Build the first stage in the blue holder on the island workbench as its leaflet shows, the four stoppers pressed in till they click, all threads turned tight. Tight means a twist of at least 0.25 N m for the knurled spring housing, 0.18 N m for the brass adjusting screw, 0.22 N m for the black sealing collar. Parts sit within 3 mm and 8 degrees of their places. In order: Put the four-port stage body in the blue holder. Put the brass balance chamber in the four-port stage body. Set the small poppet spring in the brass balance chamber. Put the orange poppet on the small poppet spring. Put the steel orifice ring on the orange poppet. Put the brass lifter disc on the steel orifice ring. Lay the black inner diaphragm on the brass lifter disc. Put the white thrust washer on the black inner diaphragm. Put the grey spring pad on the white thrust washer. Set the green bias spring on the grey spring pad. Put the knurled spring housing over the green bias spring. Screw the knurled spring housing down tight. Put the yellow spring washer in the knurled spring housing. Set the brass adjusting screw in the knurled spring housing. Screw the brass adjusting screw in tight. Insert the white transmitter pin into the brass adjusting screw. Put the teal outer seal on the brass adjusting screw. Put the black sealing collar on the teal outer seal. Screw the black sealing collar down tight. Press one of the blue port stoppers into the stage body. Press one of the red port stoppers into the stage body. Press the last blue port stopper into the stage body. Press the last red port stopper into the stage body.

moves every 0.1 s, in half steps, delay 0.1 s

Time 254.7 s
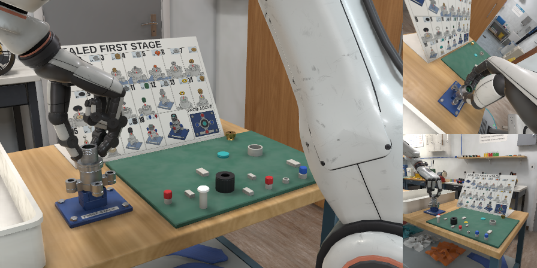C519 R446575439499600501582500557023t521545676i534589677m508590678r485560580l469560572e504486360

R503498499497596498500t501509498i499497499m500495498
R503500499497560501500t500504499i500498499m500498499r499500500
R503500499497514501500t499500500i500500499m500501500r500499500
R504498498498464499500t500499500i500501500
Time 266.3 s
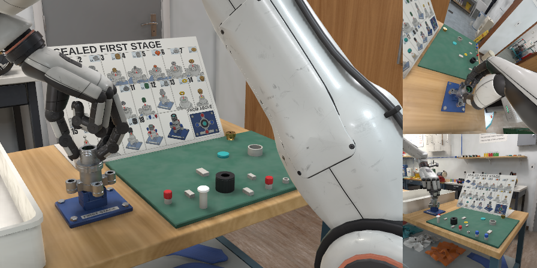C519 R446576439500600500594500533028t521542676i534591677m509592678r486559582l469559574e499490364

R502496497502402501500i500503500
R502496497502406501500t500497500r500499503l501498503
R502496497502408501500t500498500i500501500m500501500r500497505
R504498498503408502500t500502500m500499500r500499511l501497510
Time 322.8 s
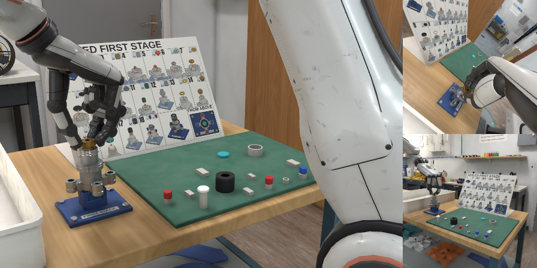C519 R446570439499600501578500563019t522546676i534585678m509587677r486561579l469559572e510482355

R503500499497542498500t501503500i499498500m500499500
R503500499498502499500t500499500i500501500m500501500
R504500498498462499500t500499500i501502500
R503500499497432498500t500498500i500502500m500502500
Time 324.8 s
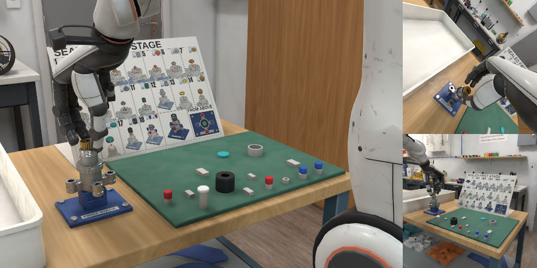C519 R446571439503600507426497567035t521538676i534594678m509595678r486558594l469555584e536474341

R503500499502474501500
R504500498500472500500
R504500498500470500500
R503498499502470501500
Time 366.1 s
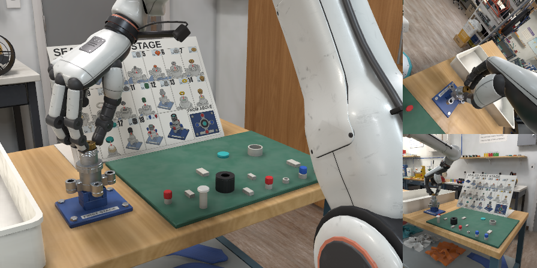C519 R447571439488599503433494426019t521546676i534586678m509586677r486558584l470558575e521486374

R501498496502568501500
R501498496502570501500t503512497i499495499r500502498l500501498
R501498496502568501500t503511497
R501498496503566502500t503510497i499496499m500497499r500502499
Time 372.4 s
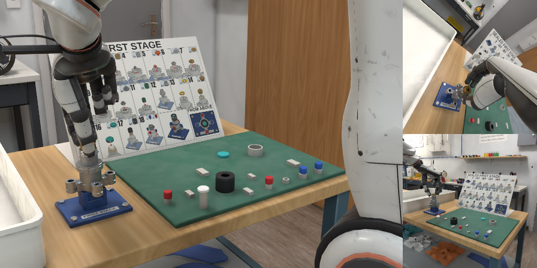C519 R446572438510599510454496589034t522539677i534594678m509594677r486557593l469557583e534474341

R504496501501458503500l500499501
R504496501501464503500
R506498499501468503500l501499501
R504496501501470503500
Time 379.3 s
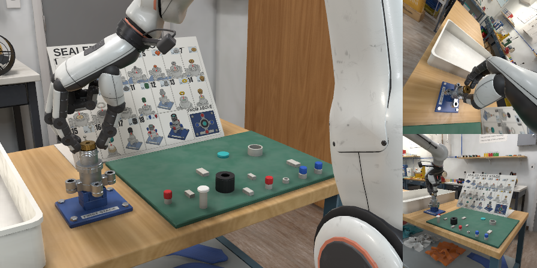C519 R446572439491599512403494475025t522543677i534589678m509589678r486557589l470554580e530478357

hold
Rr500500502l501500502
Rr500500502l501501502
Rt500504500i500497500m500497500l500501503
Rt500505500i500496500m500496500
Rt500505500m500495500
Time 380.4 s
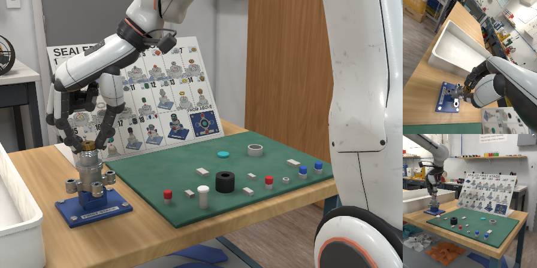C519 R447572439492599511403494475019t522546677i533587678m509587677r486557591l470556582e529478358

Ri498489497r500500496l501501497
R500498500r500500496l501501497
Rr499501496l500500497
R500498500500502500500r499501496l500500497
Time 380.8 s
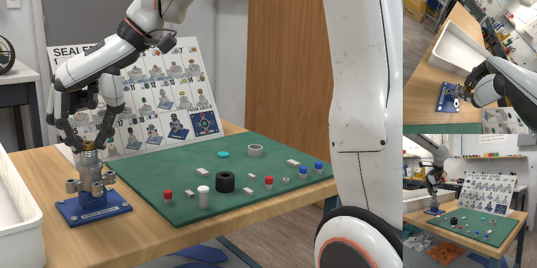C519 R447572439492599511403494475018t522547676i533587678m509586677r487557586l470557578e529478358

R501498498500510500500r500501496l500501497
R499498497502518501500
R499498497502522501500r500502498l500501497
R500498500500522500500
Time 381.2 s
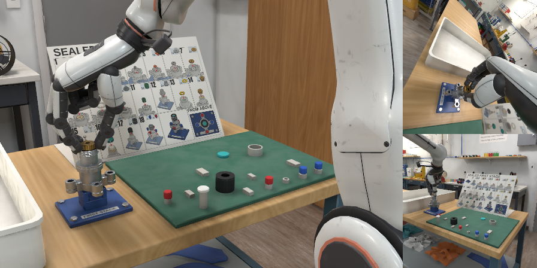C519 R447572439493599512401495486018t520547676i533586678m509587677r486558581l470558574e531477355

R500498500500522500500r499502498l500501498
R500498500502522501500
R501498498502520501500
R500498500502520501500t507523493r500502499
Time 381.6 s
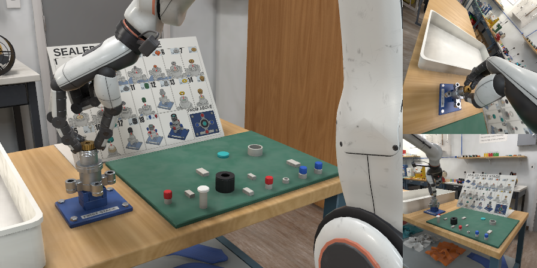C519 R447572439495599512400494500018t518547676i534586678m509587677r486560580l469559572e532476352

R500498500502518501500
R500498500502516501500
R500498500500512500500t509523493
R500498500500508500500
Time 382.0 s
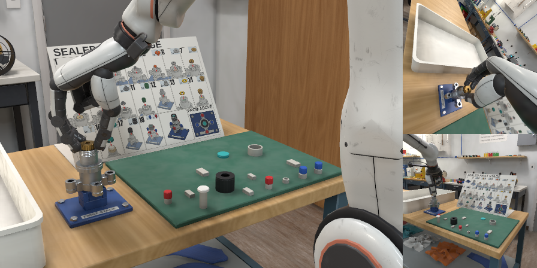C519 R446572439496599513401494512017t517547676i534586678m509586677r486561579l469559572e533475348

R500498500502506501500
R500498500502506501500
R500498500500506500500t510524492
R500498500500506500500
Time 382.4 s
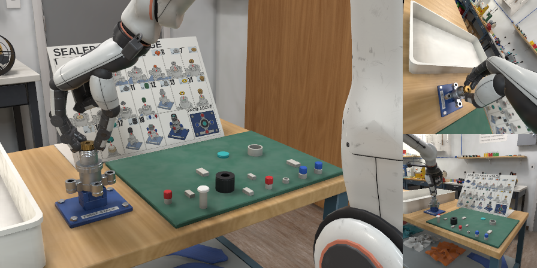C519 R446572439496599513402494517017t518547676i534586678m509586677r486562579l469559572e534475347

R500498500500506500500
R500498500500506500500t511524492i498489496
R500498500503506499500
R500498500503506499500
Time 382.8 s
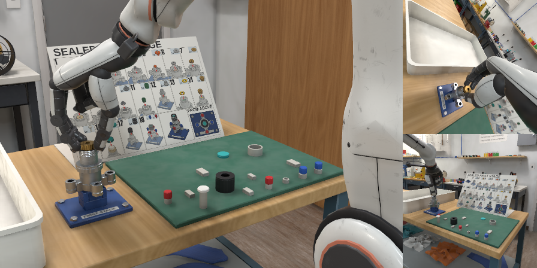C519 R446572439497599513402494520017t518547676i534585678m509586677r486562579l469559572e534475346

R500498500500506500500
R500498500500506500500t512524492
R500498500500506500500
R500498500500506500500
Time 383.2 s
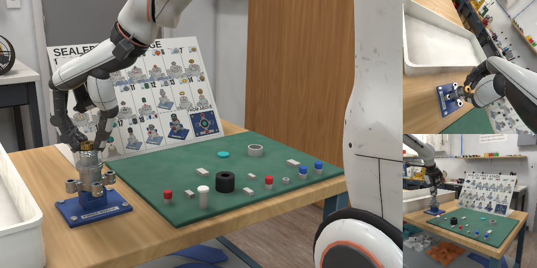C519 R446572439498599513403494524017t519547676i534585677m509586677r486562579l469559572e535475345

R500498500500506500500
R501498498500500500500
Rt513525492
hold
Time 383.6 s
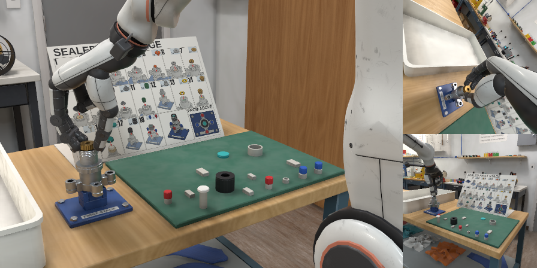C519 R446572439498599513403495525017t519547676i534586678m509586677r486562579l469559572e535475345

hold
hold
hold
R500498500500494500500t509519494i498491497m500493497
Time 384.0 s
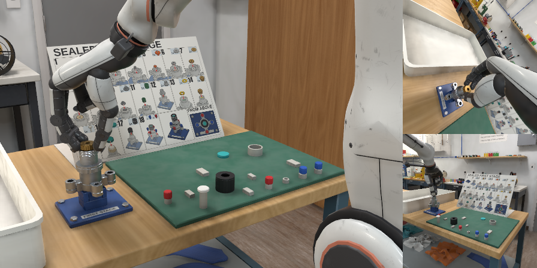C519 R447572439498599513403495525018t521547677i534586678m509586677r486562579l469559572e535475345

R500498500500486500500t503506498i499497499m500498499
R501498498500472500500t499500500i500501500m500501500
R501498498500458500500t499499500i500501500m500502500
R503500499499448502500t499499500i500502500m500502500
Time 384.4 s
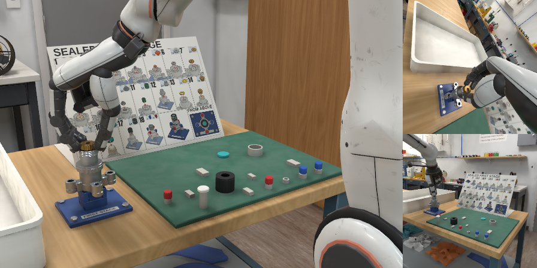C519 R446572439496599513401495509021t521545677i534587678m509586677r486562579l469559572e534475347

R503500502499442502500t500501500i500500499m500500499
R503500502498436499500t500500499i500501500m500501500
R503500502498434499500
R502502501498450499500
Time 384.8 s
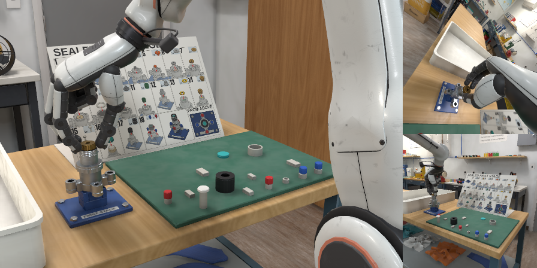C519 R446572439490599511406495465023t521543677i534588677m509588677r486562579l469559572e529478358

R502500501496472499500t499501500
R503500499496488499500
R503500499498496499500
hold
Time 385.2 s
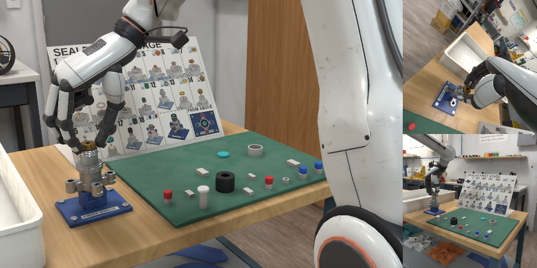C519 R446572439488599508415494448024t520543676i534589678m509588677r486562579l469559572e525481367

Rr501500500l499500500
Rt501500500i499498500m500499501r500496515l500496513
Ri499496500m500497501l501496513
Rm500496500
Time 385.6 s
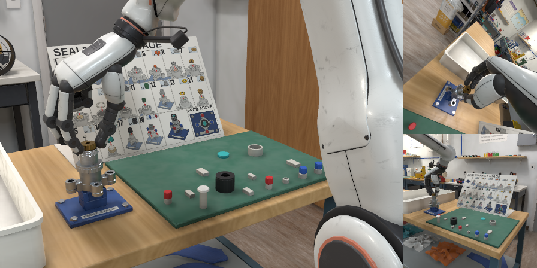C519 R446572439489599508415494448023t520543677i534588678m509588678r487558587l469556579e525482367

Ri500501500m500495500
Rt501501500i500499500m500499500
Rt501510498i499495499m500497499r500500498l501500498
Rt502517496i499491498m500494497r500500496l501501496
Rt502515496i499493498r500500496
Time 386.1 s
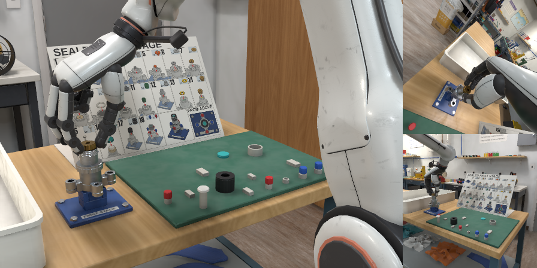C519 R446572439489599508415494448020t521544677i534586678m509585678r486558593l470555583e525482367

Rt502516495i499492497m500493496r500500496l501501496
Ri498492497r500500496l501501497
Rt502515496r500500496l501501497
Rr500501496l500501497
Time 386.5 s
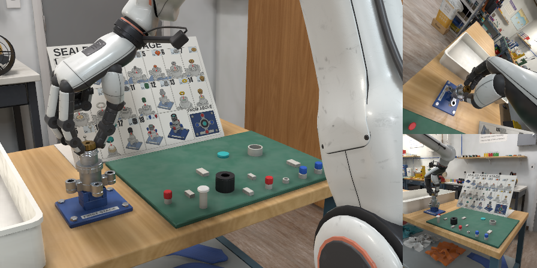C519 R446572439489599508415494448018t521546676i534586678m509585677r486558588l470557579e525482367

hold
Rr499501496l500501497
R502496497500504500500
R502496497500512500500r499501496l500501497
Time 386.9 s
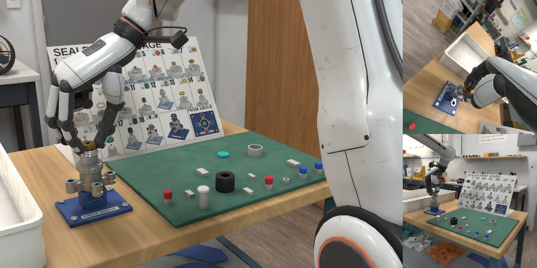C519 R446572439489599508415494448019t521546676i534586678m509585677r486558584l470558576e525482367

R502496497500520500500
R502496497500524500500t503518494i499491497m499491496r500502498
R502496497502524501500t504520494i498490497m499490496
R501496498502522501500t506522493i498489497m499488495r500502499
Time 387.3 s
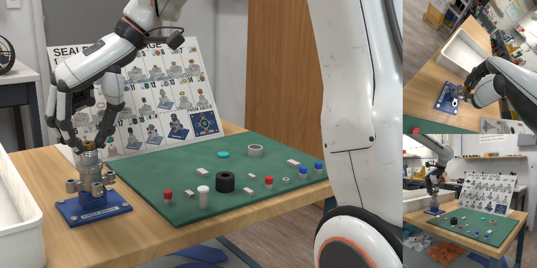C519 R446572439491599509409495459019t519546676i534586678m509586678r486559580l469559573e527480363

R501496498502522501500i498490497
R501496498502524501500
R501496498502524501500
R501496498500522500500
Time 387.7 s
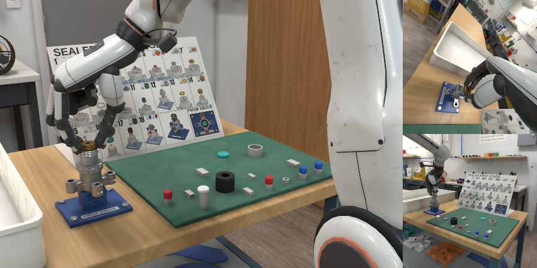C519 R446572439492599510403495475018t518546676i534585678m509585677r486561580l469559573e529478358

R501496498502522501500t509522493
R501496498502520501500
R502496497502520501500
R501496498502520501500
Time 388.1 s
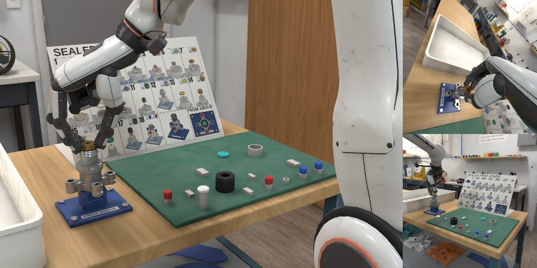C519 R446572439494599511401495490017t517546676i534585678m509585678r486561580l469559573e531477354

R501496498502520501500t510521493
R501496498500518500500
R501496498500516500500
R501496498502512501500t512521493i497490496
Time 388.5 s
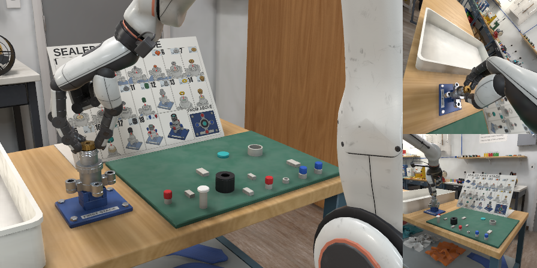C519 R446572439495599512400494504017t517547676i534585678m509585678r486561580l469559573e533476350

R501496498502508501500
R501496498500508500500
R501496498500508500500
R501496498500506500500
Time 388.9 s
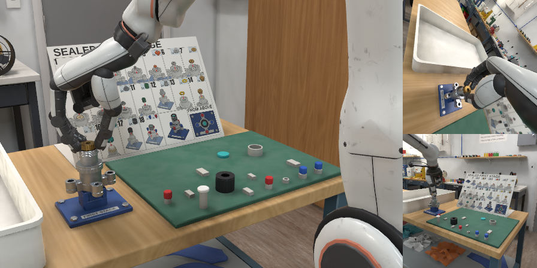C519 R446572439496599512401494511017t517546676i534585677m509585677r486561580l469559573e533475348

R501496498500506500500t513522494
R501496498502508501500
R501498498500500500500
hold
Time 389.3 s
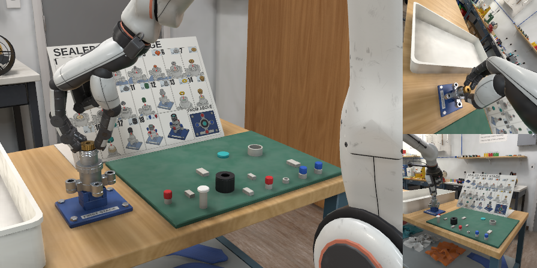C519 R446572439496599513401494514017t517546676i534585677m509585677r486561580l469559573e534475347

Rt513522493i497489497
hold
hold
hold
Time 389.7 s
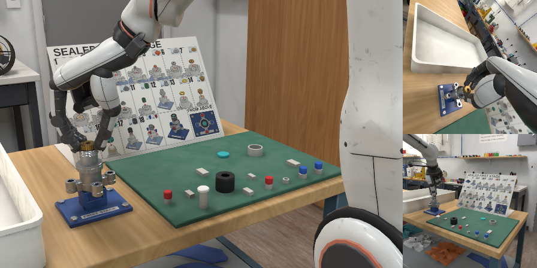C519 R446572439496599512401495512018t523546676i534585678m508585677r486561580l469559573e533475348

Rt504517495i498492497m500492497
Rt501506499i499497499m500497499
Rt500499500i500501500m500501500
Rt500499500i500501500m500501500
Rt500498500i500502500m500502500
Rt500498500i500502500m500502500
Rt500495500i500507500m500507500r500499502l500499502
Rt499493500i500509500m500509500r500498506l500498505
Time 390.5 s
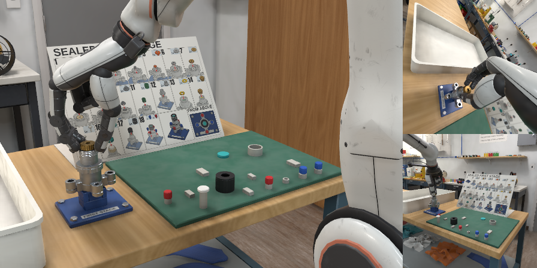C519 R446572439496599512401495513024t524542677i534587678m508588678r486561580l469559573e533475348

Rt498495500i500507500m500507500r500498505
Rt498498500r500498509l501498507
Rl501499506
Rr500499507l501499506
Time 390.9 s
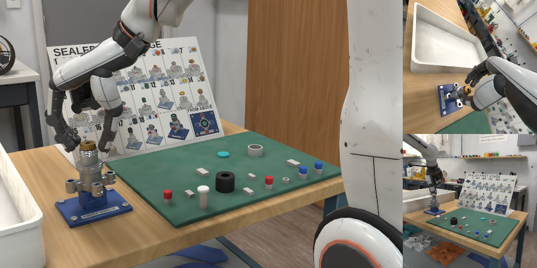C519 R446572439496599512401495513038t522536677i534596678m509596678r486558587l469557578e533475348

Rr500500503l501500503
Rr500500502
hold
R503496499
R503486499
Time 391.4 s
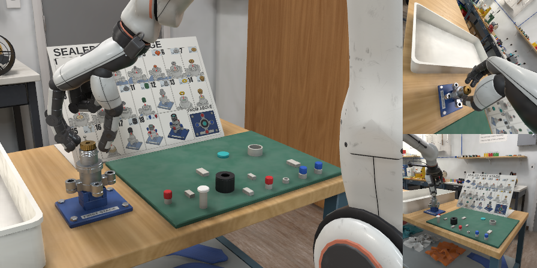C519 R446572439496599512401495513038t522536677i534596678m509596678r486557593l470556584e533475348

R503474499
R501468498
R501472498
R501482498
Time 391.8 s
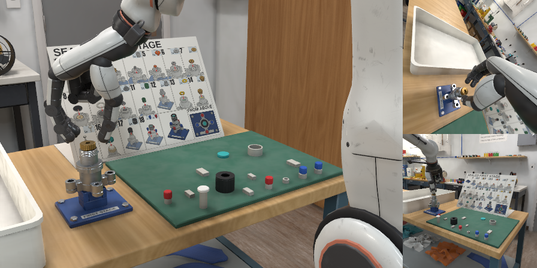C519 R446567439496599512401494513038t522536677i534596678m509596678r486557593l470556584e534475347

hold
hold
hold
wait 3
R516490498500502500500t500502500
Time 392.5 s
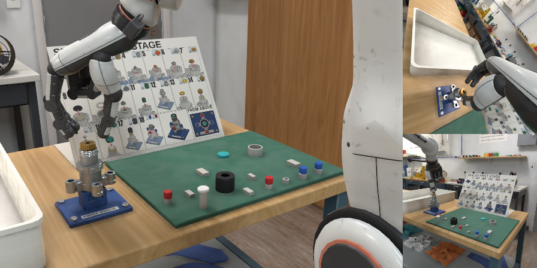C519 R446566439496599512401494513038t522536677i534596678m509596678r486557593l470556584e535475346

R533484498498506499500t500507499i500497500m500497499r500500499l500500499
R562494498496514499500t500502500i500498500m500498500r500500501l500500501
R586510498494522498500t500505499i500498500m500497500r500500499l500499500
R600520498494526498500t501512497i499494498m500494498r500500496l500500497
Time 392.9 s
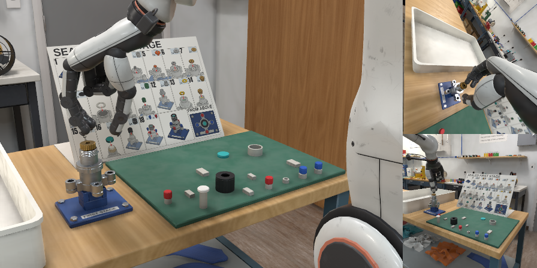C519 R456565438497599510402495521032t522541676i534594678m509594678r486557594l470556584e537474343

R602522496494528498500t500501500i500499500m500499500r500499500l501500500
R604526495492528497500t499495501r500500502
R600526498492526497500t499492502l500500502
R600532498492526497500l500500501
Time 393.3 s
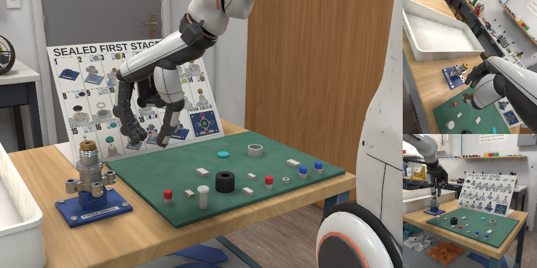C519 R478570437499600506409496540029t521542676i534593678m509592678r486557593l470556584e542474333

R598538498492526497500
R586552498492526497500
R569562498495524497500
R542560499498514496500
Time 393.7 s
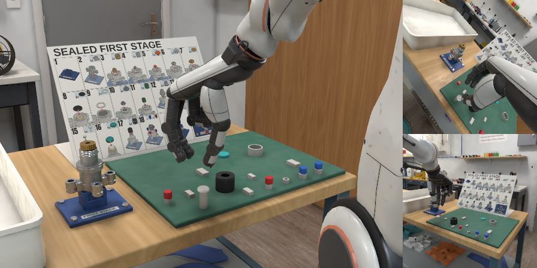C519 R497579437498600501418498558031t521540677i534593678m509593678r486557594l470555585e543474328

R520550499499504497500
R506528499
hold
hold
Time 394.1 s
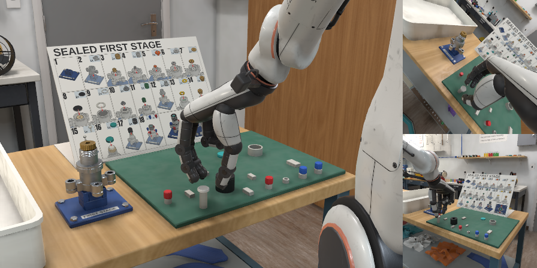C519 R501588437499600500421500561031t521540677i534593678m509593678r486557594l470555585e542474330

hold
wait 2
R500500500
R499500502
hold
